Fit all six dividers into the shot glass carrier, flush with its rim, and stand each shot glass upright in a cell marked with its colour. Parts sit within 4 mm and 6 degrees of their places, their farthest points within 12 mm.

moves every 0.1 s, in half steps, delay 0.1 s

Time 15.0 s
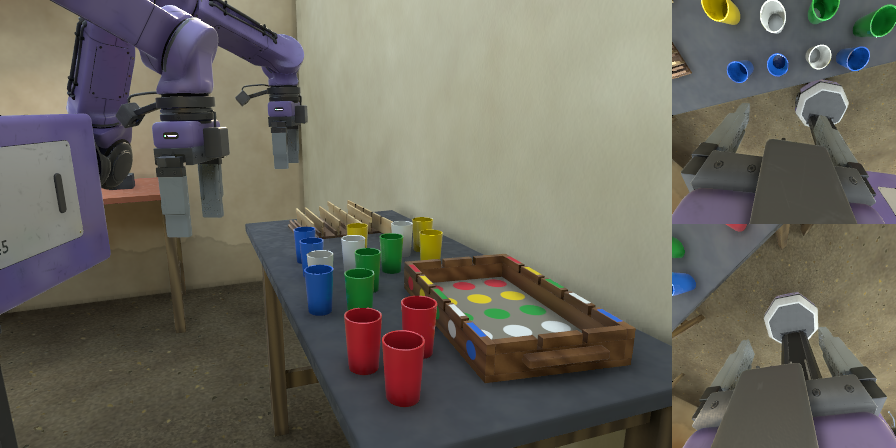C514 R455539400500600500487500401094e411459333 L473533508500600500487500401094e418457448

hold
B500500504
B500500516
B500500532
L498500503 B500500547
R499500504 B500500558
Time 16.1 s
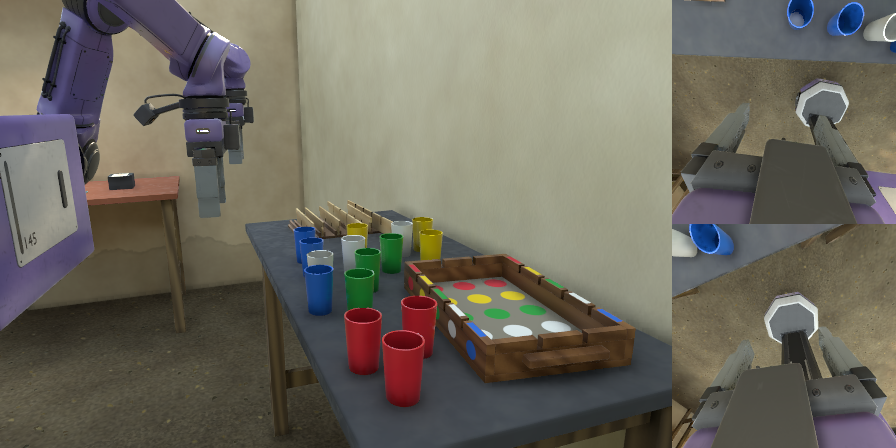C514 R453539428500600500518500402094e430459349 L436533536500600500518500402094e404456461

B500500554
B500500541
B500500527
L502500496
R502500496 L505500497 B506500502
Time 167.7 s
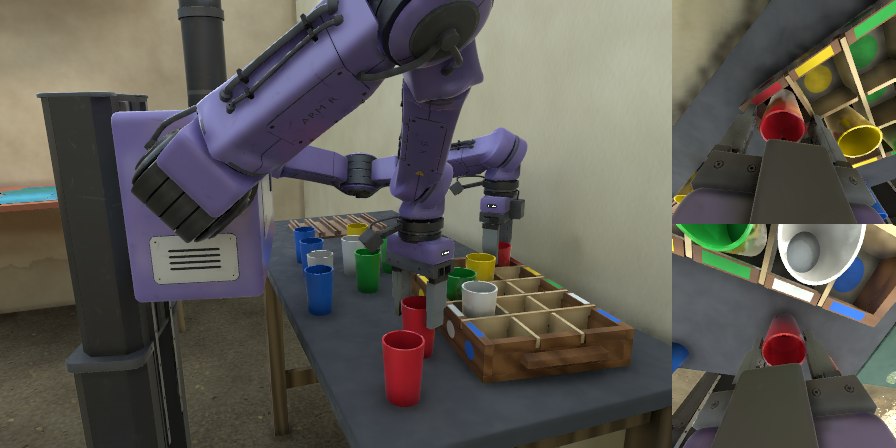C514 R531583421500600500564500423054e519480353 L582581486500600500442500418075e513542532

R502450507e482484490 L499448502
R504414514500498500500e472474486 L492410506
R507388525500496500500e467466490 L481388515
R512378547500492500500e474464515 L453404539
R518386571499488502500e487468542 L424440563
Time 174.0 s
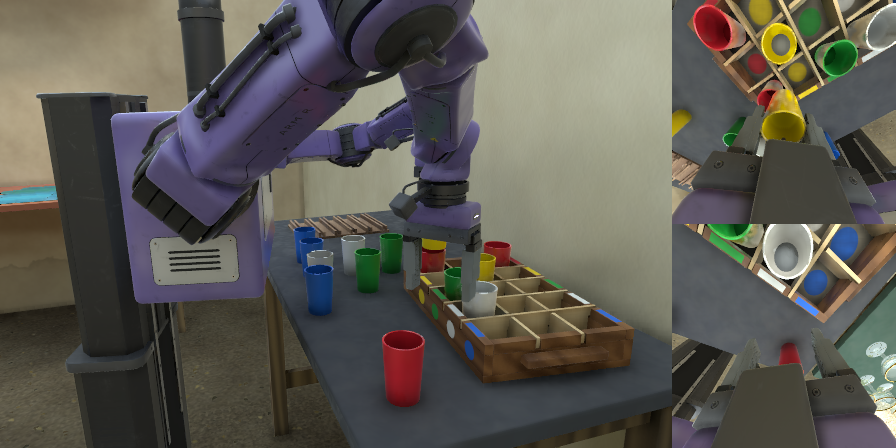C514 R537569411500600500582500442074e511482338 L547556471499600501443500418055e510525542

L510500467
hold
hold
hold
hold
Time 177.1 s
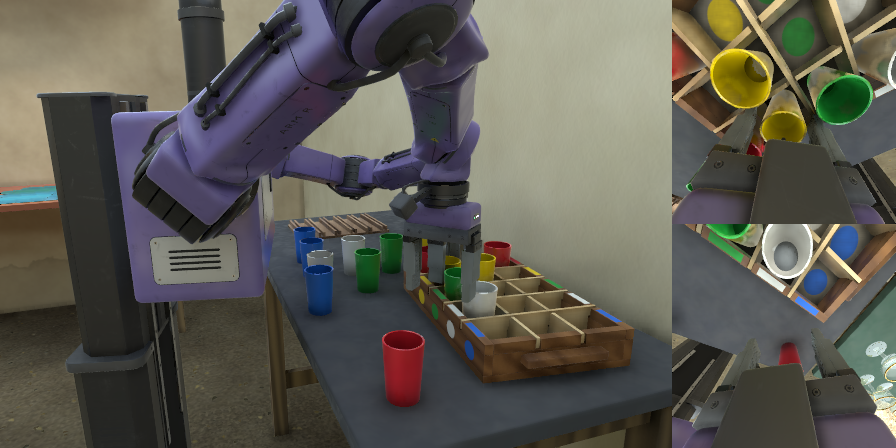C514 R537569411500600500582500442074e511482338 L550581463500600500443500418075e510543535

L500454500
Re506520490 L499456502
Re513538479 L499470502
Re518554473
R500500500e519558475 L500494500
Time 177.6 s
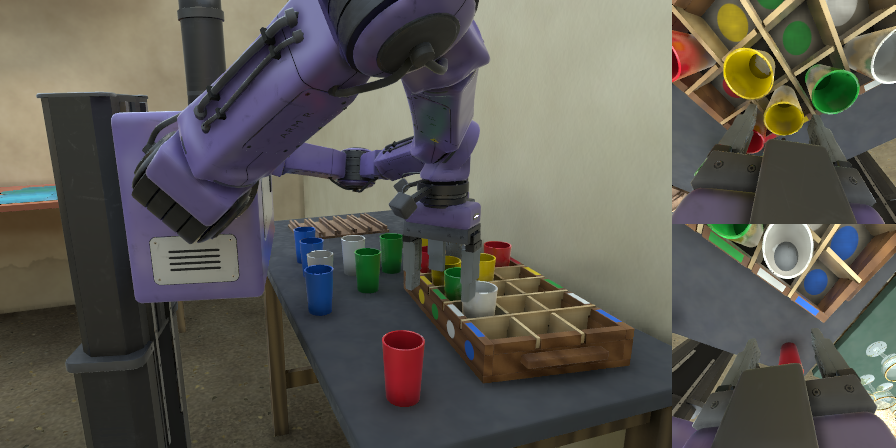C514 R536569411500600500582500442074e512484337 L550575464500600500443500418075e512538536

R496500517e522542496 L500462506e503480503
R489502540e529518525 L501422517e505450510
R480502575e538494563 L504412551e488444532
R469504606e546480596 L505432592e466458558
R463504627e548476619 L506468624e442484576
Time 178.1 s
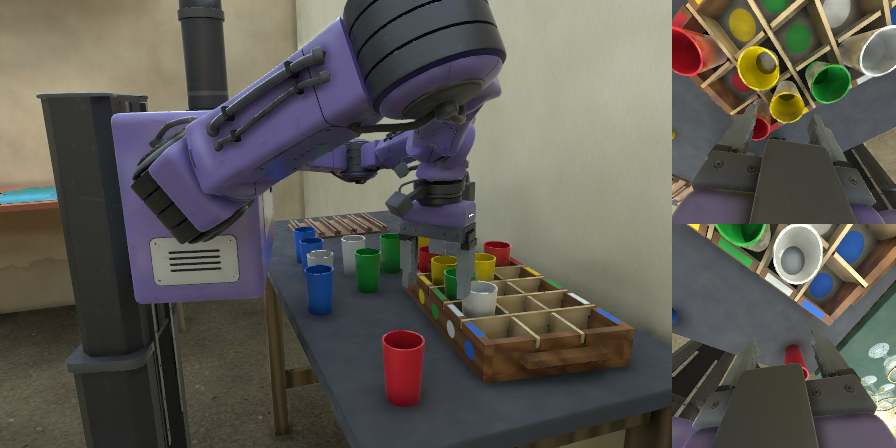C514 R535569416500600500581500442074e517491338 L550566466500600500443500418075e512533537

R460504637e545478632 L507492644e426504582
R459504642e536484638 L508508650e420514579
R459506642e527490640 L508514653e416514572
R457506640e518496640 L506518651e415502567
R457506640e508502640 L508518653e416494560
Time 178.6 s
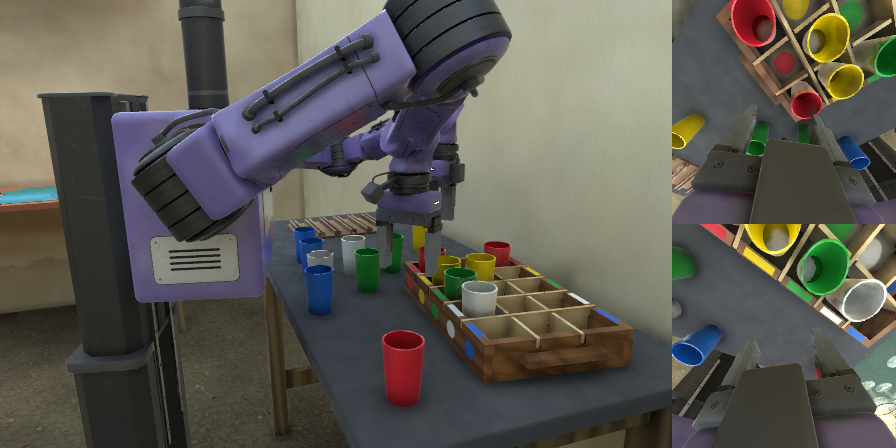C514 R528570442500600499581500442074e525487363 L552563492500600500443500418075e499532552

R457504643e498508639 L508518653e420492552
R458506643e490514637 L508518653e425496543
R459504642e485526633 L508516653e430488537
R459504639e480534626 L508516650
R463504624e477534612 L505514634
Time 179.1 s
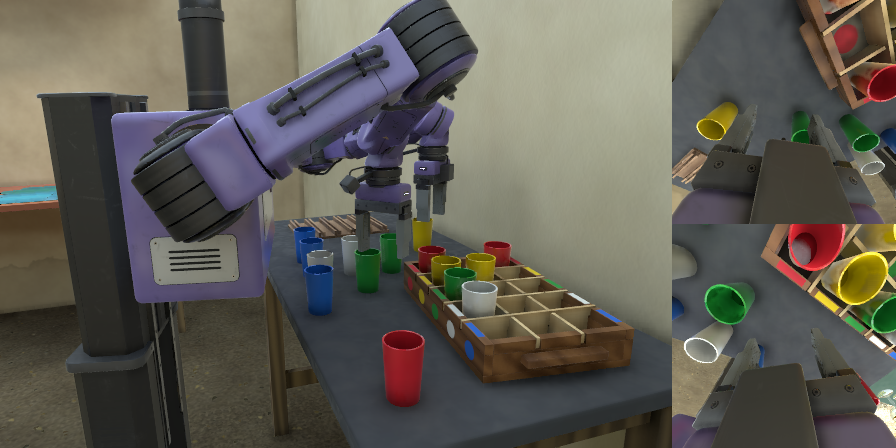C514 R520571469500600499581500442074e525488391 L554567522500600500443500418075e483531563

R469504603e474528591 L505512613
R481502568 L504508575
R490500536 L503504540
hold
hold
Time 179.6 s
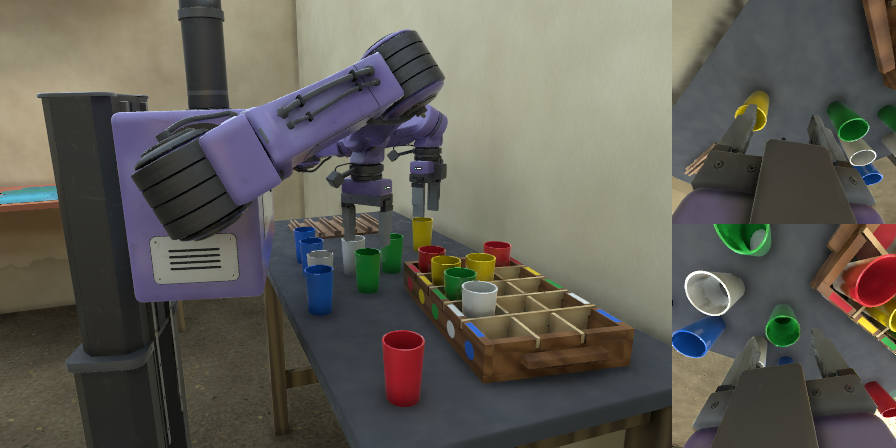C514 R514571488500600499581500442074e521494408 L555569543500600500443500418075e476530566

hold
hold
R503524500
R504546498
R504566498e508532509
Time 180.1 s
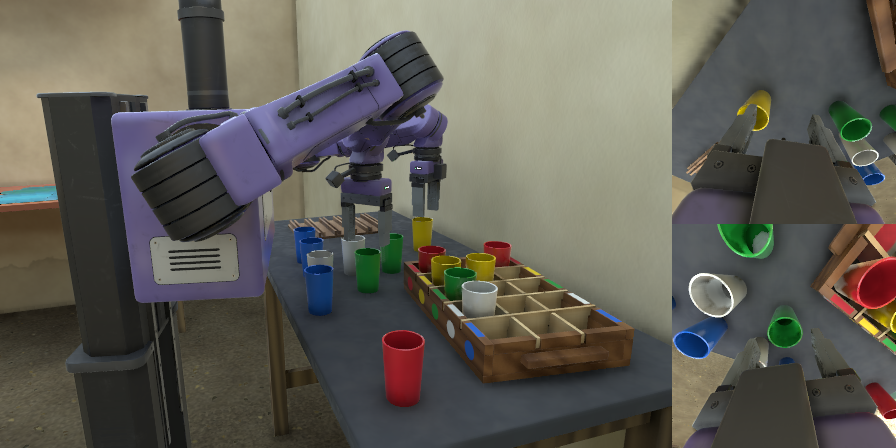C514 R515572489500600500581500442074e521494408 L555569543500600500443500418075e476530566

R501570498e509536511 L500500500
R500552500
hold
R500512500501500498500
hold
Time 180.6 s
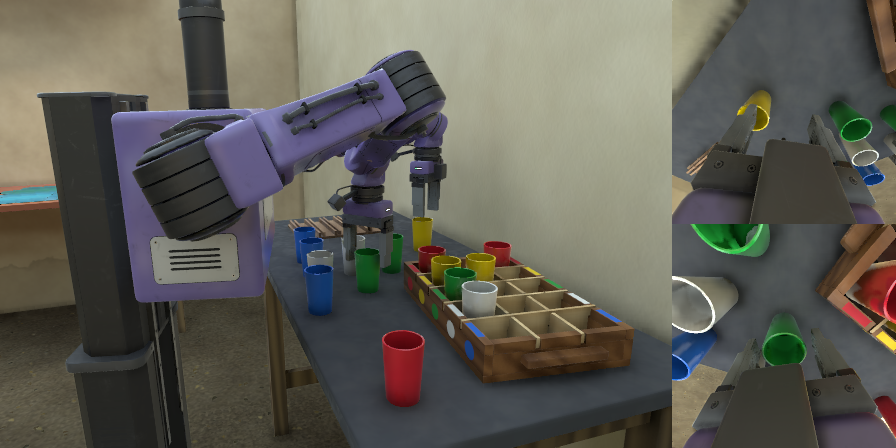C514 R515583489500600500582500442074e522499410 L555569543500600500443500418075e476530566

hold
hold
R500498500500500500476
hold
hold
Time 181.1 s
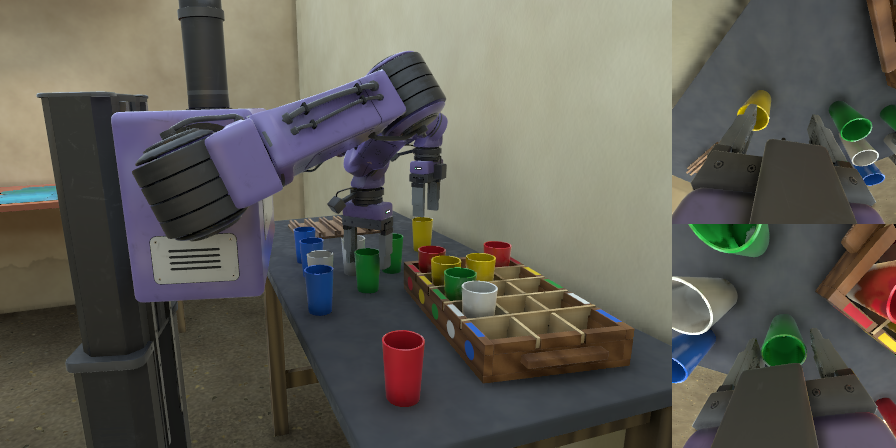C514 R515584489500600500582500442057e522499410 L555569543500600500443500418075e476530566

hold
R500496500 L499500502
R504476495 L501502514
R512450489 L502506531
R526416480e505464464 L502510555500502500500
R541392472 L502512571
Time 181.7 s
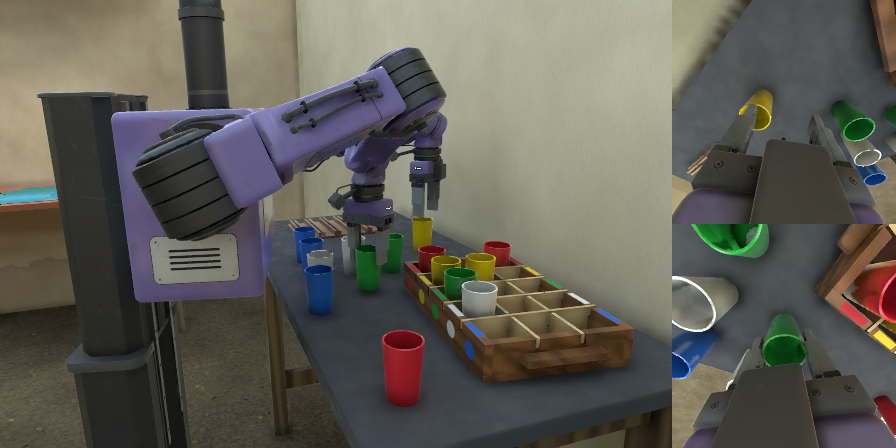C514 R516581488500600500582500442054e522498409 L555569545500600500443500418075e475530566

R557380459 L502512571e483488507
R570384450 L503510561e488488505
R588404436 L501506541e492490503
R600426425 Le496496502
R612458417 L501502508
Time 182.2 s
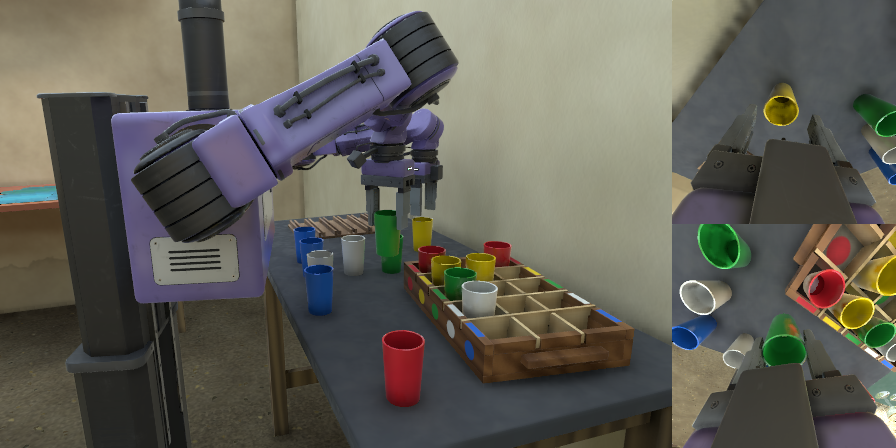C514 R527559481500600500582500442054e523489398 L555572557500600500442500419075e473528567

R619482412
R621498412e525522432
R623504411e525528434
R623506411e521530439
R619506412e518530449
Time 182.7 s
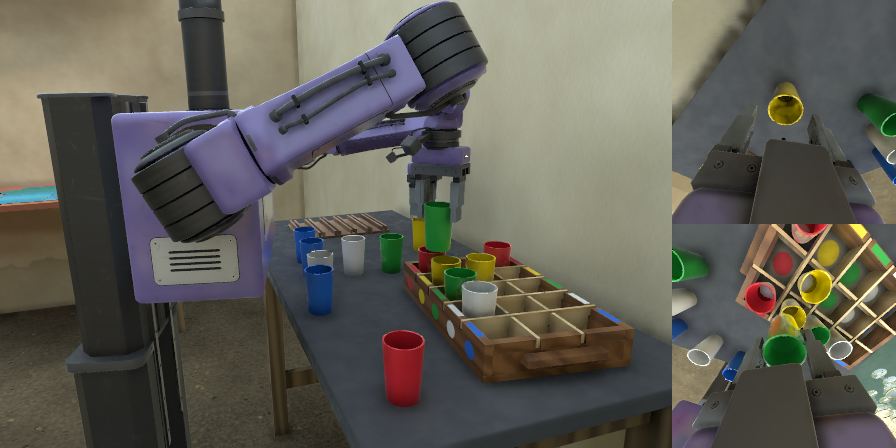C514 R549554464500600500582500442054e528491383 L556572559500600500442500419075e473528567

R604506423
R584504438
R554504459
hold
hold
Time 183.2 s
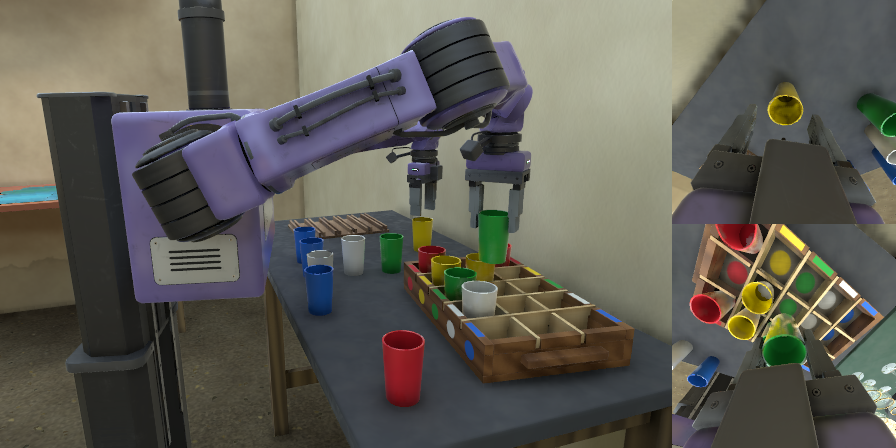C514 R569556450500600500582500442054e530495375 L556572559500600500442500419075e473528567

hold
hold
R503518500 L500522497
R503540500 L498546496
R503572500 L498566496
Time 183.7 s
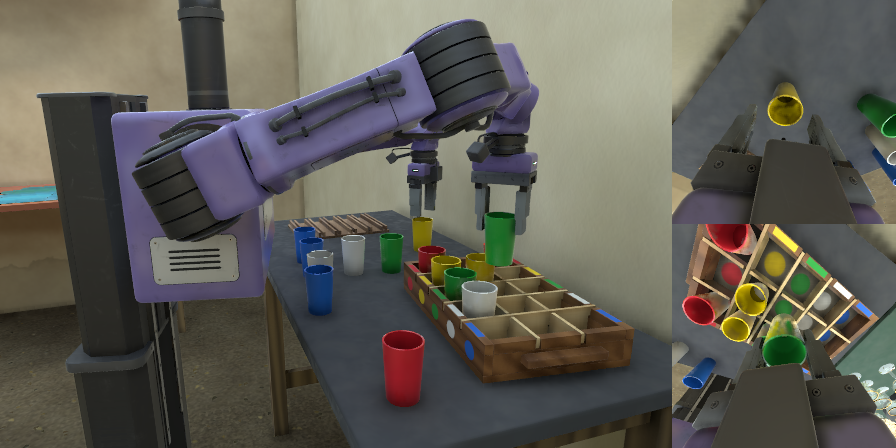C514 R570557449500600500582500442054e531496375 L556573558500600500442500419075e473528567

R503596500e516548500 L498570499e493520499
R502606501e517556502 L500552500
R500602500
R498582499
R498558499
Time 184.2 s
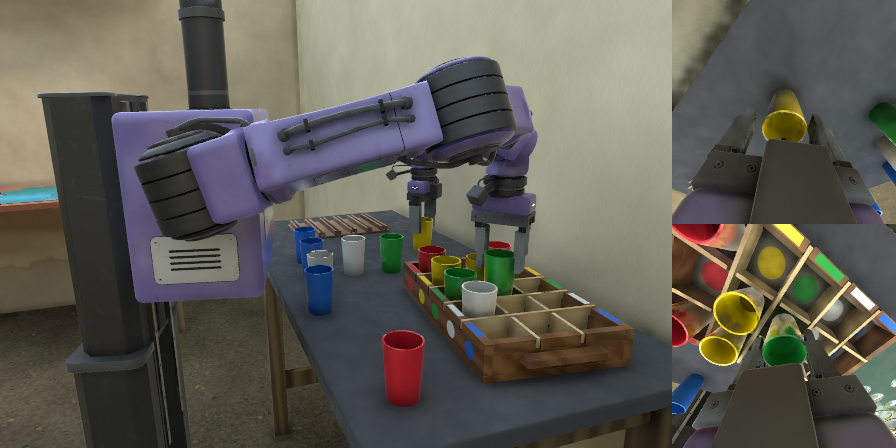C514 R571575449500600500582500442054e533504375 L555584558500600500442500419075e472531567

R498532499
hold
hold
hold
R500502500500500500520 L500500500500500500477
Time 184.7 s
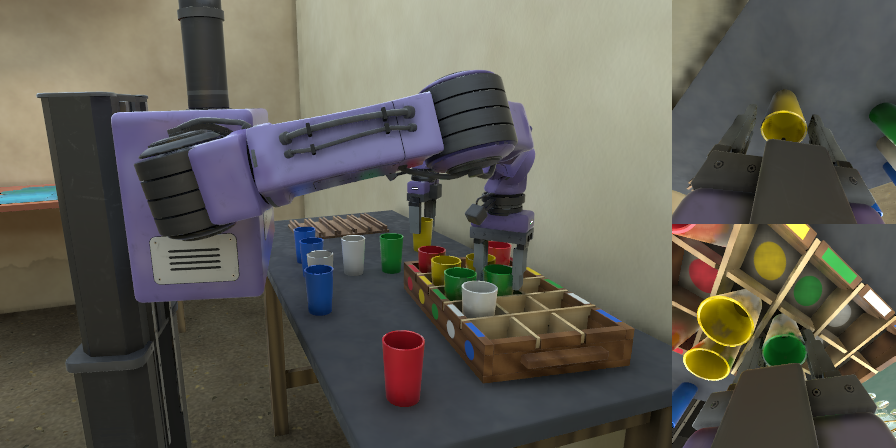C514 R571581449500600500582500442054e534507376 L555584558500600500442500419075e472531567

hold
hold
hold
R500496500 L498496499
R500480500 L500478494500500500497
R498456499 L504456483
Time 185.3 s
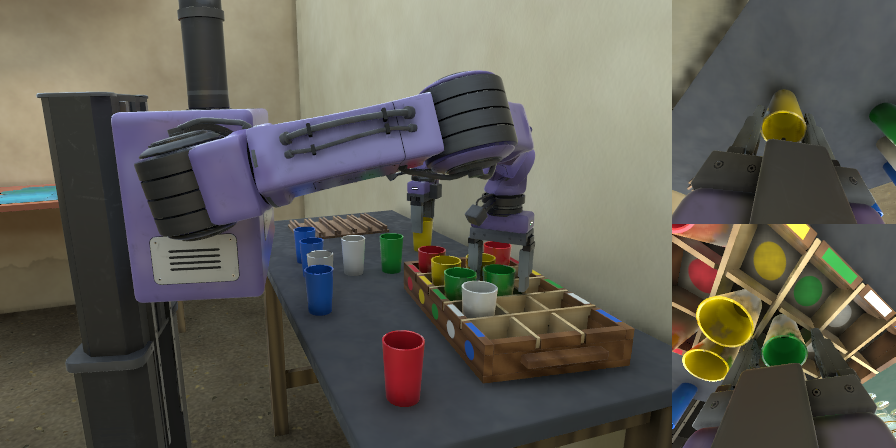C514 R571581449500600500582500442074e534507376 L555584558500600500442500419054e472531567

R497424497e492466493 L515436455
R491404492e489456488 L524430423
R470408477e485450466 L534434397
R445428460e480450440 L540442381
R422464443e479462421 L541448374
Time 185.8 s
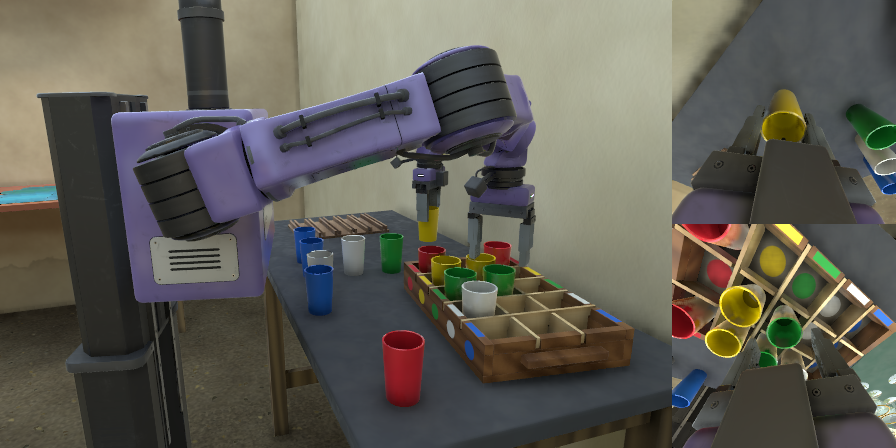C514 R569568448501600500582500442074e532501373 L559573549500600500442500419054e477530565

R407496433e478476412 L542450370
R400520429e477486408 L542450369
R400530429e476492415 L543452368
R411530438e478496428 L543452368
R430524450 L542454370
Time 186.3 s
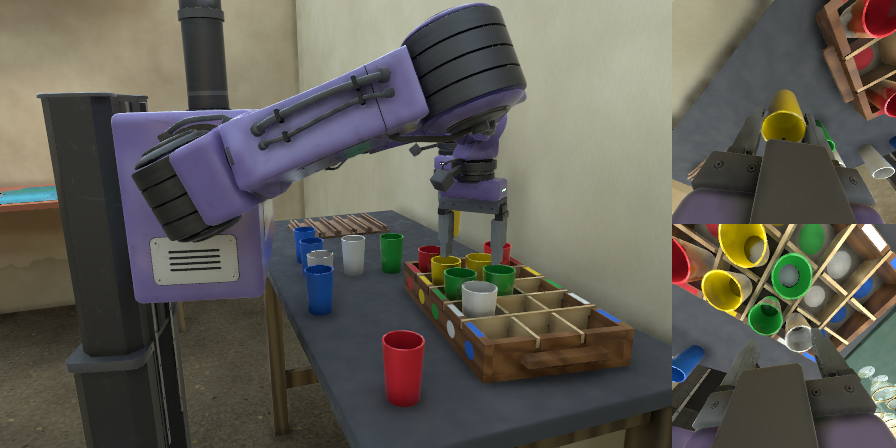C514 R553565436501600500582499442074e528495357 L567563524500600500442500418054e493528557

R454516468 L542458370500498497500e576476431
L543464368e575478422
R490504494500500503500 L543478365e575482414
L544488364e571486406
L544496364e567490399
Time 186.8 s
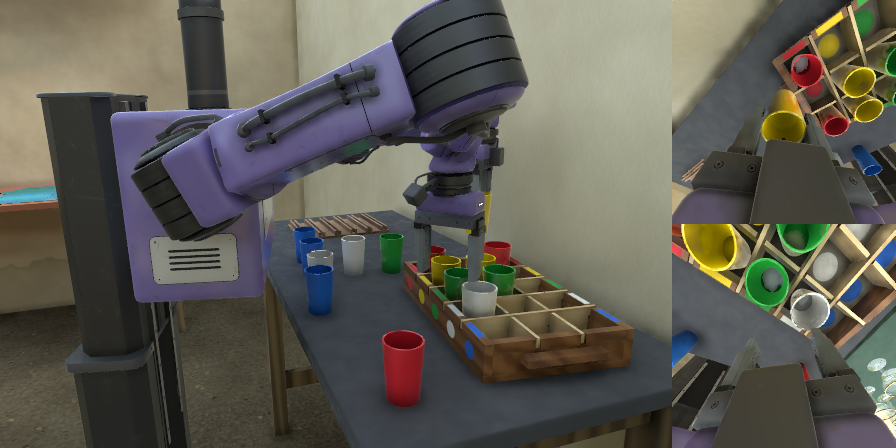C514 R543569429501600500582500442074e525495349 L576556498500600500443500418054e509523543

L543502365e559494395
L537502384e547496403
L529504406
L518502439
hold
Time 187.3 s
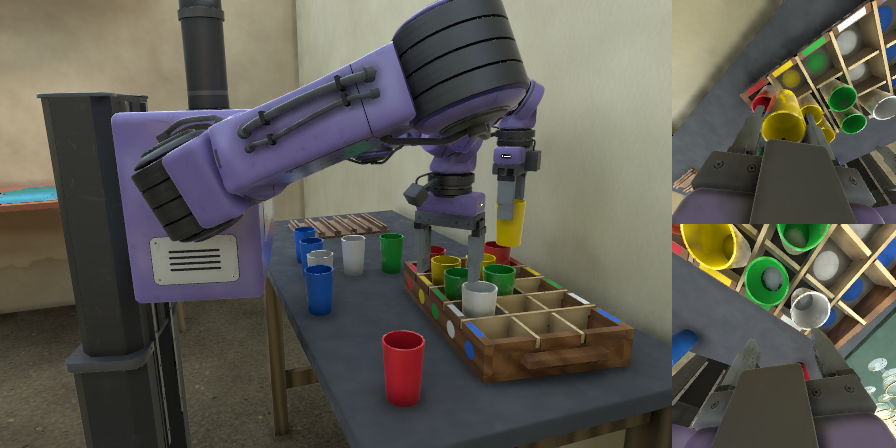C514 R543569429500600500582500442074e525495349 L584556473500600501443501418054e520521524

hold
hold
hold
hold
L500520500
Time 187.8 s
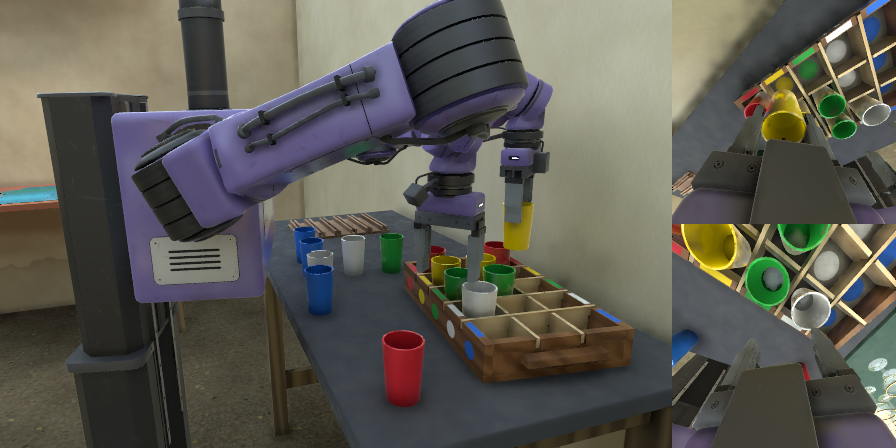C514 R543569429500600500582500442074e525495349 L585556469501600500443501418054e521521520

L500542500
L499574502e498544506
L499596502e496560505
L499606502499500502500e495562503
L500602500e493556502
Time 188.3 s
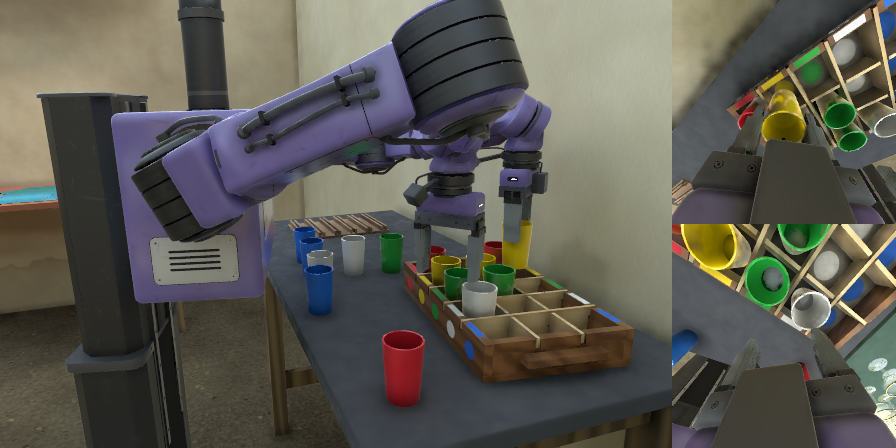C514 R543569429500600500582500442074e525495349 L585567469500600500443500418054e521526521

R500500500 L500580500e494542500
L498556499e496532499
L498532499
hold
hold
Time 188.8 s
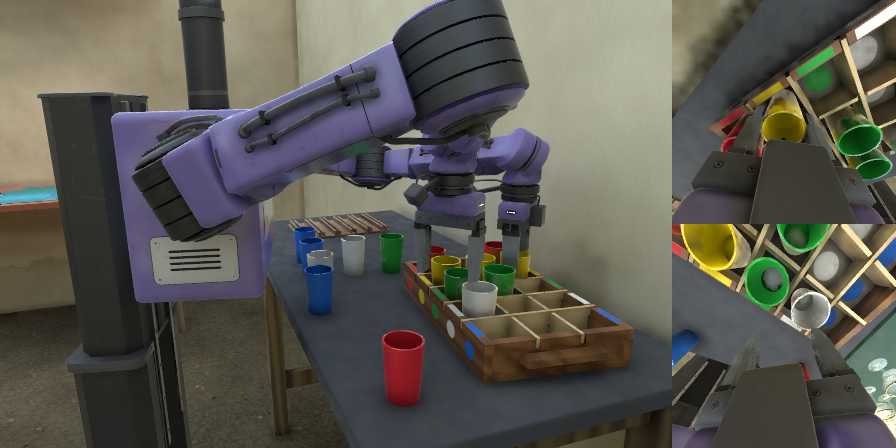C514 R543569429500600500582500442074e525495349 L585581469500600500443500418054e519535521

hold
hold
L500502500500500500520
hold
hold
hold
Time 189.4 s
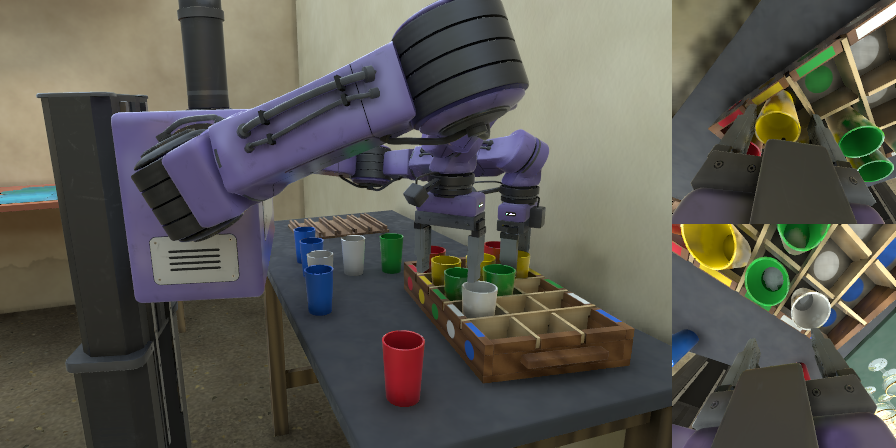C514 R543569429500600500582500442074e525495349 L585581469500600500443500418074e519535521

L500486500
L500466500
L497434503
L491406508e504450511
L473400525e492454533
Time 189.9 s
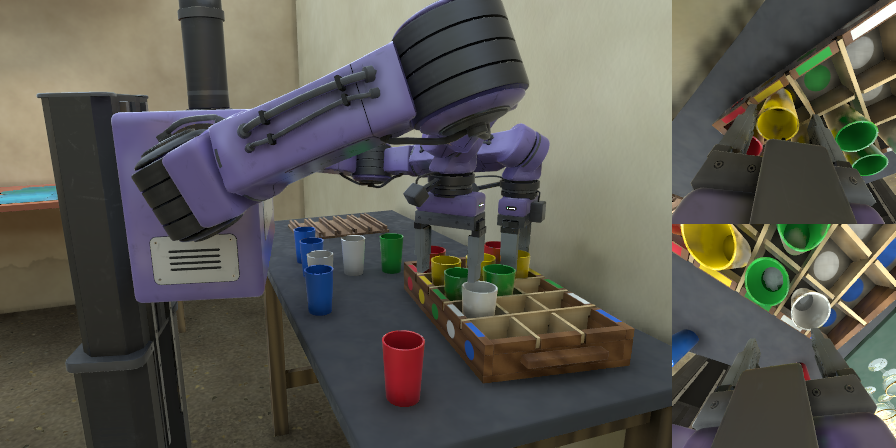C514 R543569429500600500582500442074e525495349 L585577469500600500443500418074e520533522

L445420548
L421454572
L405486587e437500612
L397508594
L395518594
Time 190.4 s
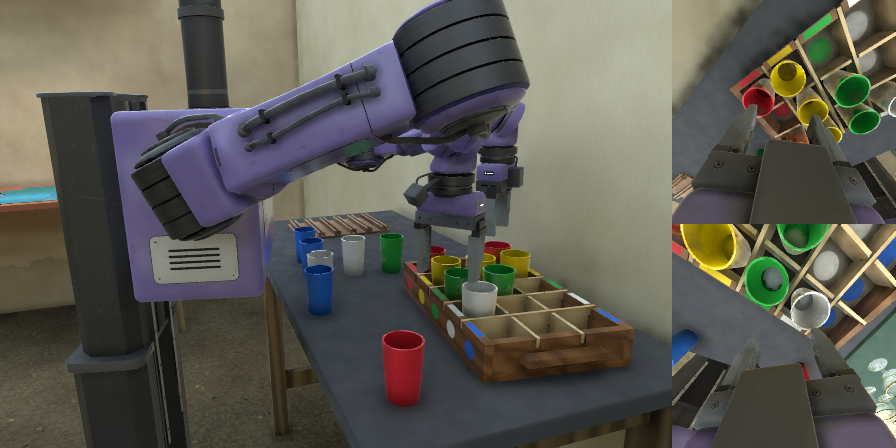C514 R543569429500600501582501442074e525495349 L575563478501600500443500418074e514526535

L392522594
L392522594e398508596
L393522595e387510590
L393522595
L393522595
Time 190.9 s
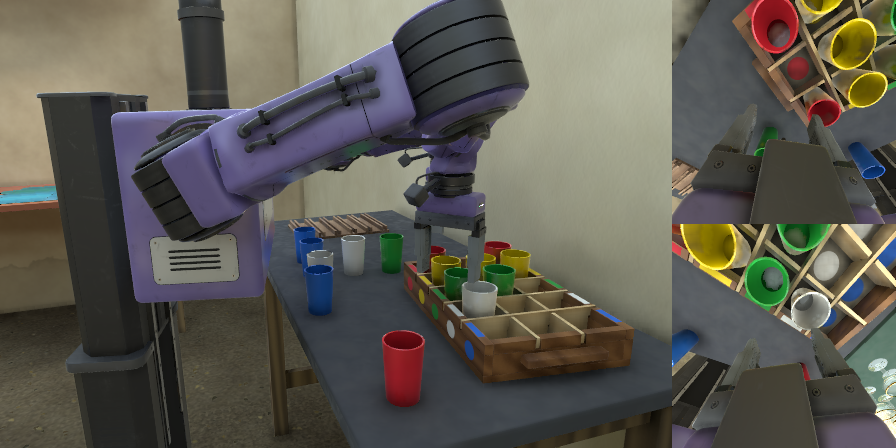C514 R543569429500600500582501442074e525495349 L554567497501600500443500418074e496528555

L395524594
L402522585
L416518572
L438512552
hold
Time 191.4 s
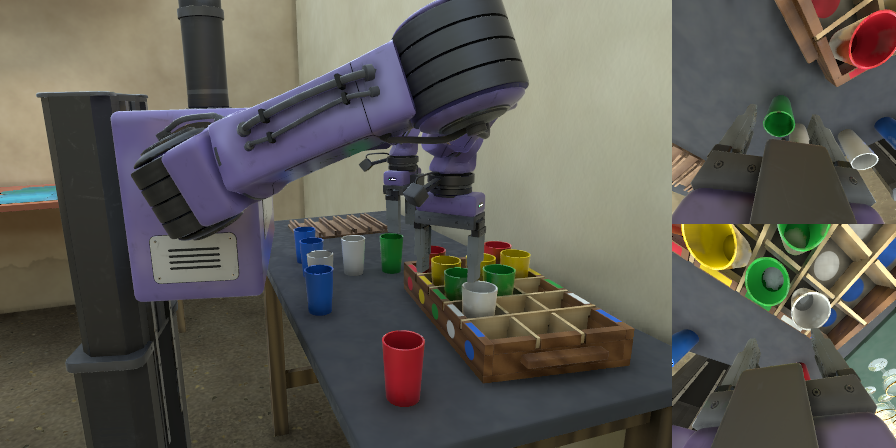C514 R543569429500600500582500442074e525495349 L535571514501600500443500418074e470526568

hold
L496502505
hold
hold
hold
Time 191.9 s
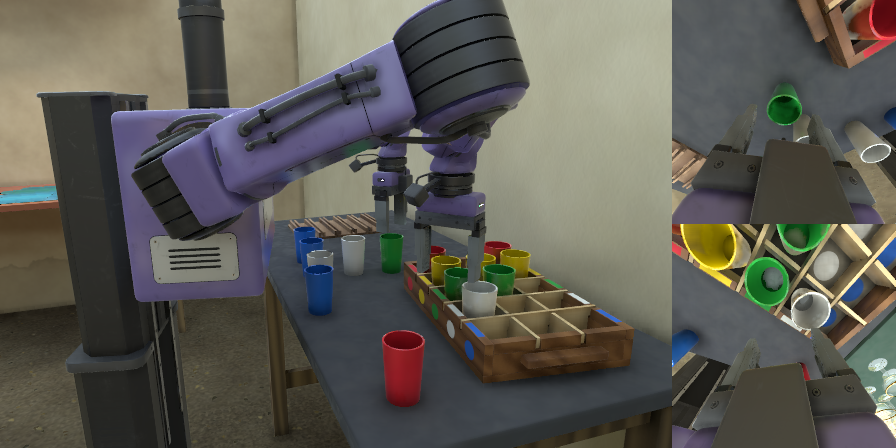C514 R543569429500600500582500442074e525495349 L531572518500600500443500418074e464524569

L498524499
L498546499
L498566499
L500568500
L500552500
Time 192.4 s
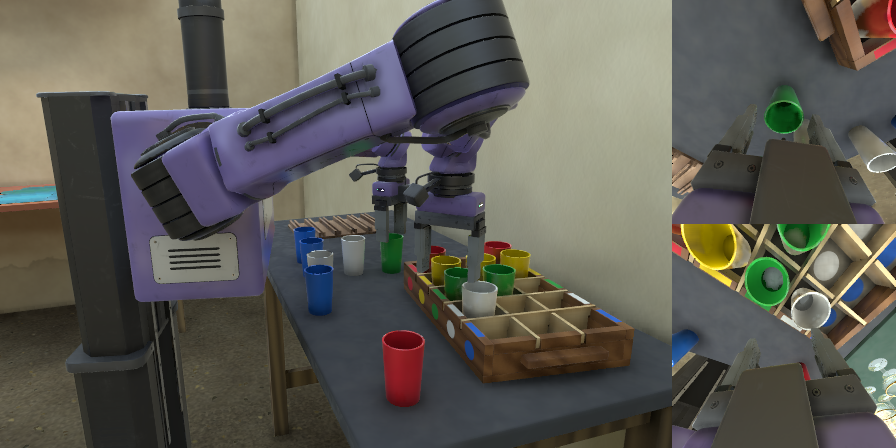C514 R543569429500600500582500442074e525495349 L530579518500600500443500418074e464525569

L500530500500502500500
hold
hold
hold
hold
L498500499500500500477
